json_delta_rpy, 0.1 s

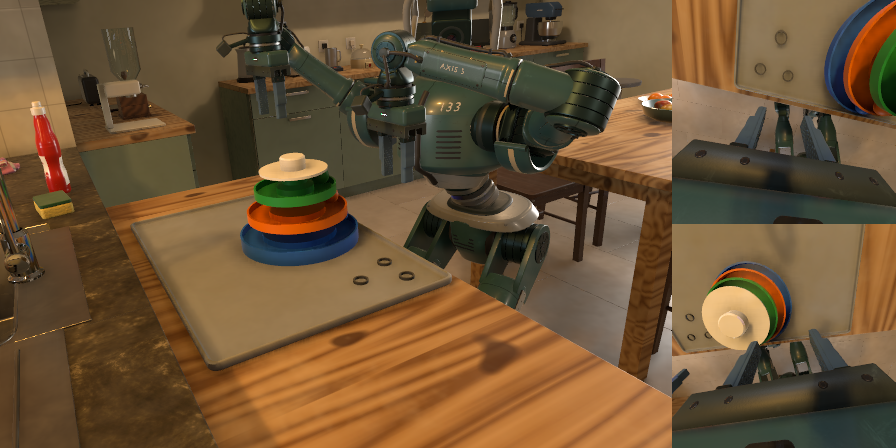R 409 -191 269, 0 0 -100, -17 -99 0, 68. L 385 129 180, 0 0 -100, -24 -97 0, 49. Base. Camera 1079 711 454, -63 -68 -38, -72 70 -7

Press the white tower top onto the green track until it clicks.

{"done": true}
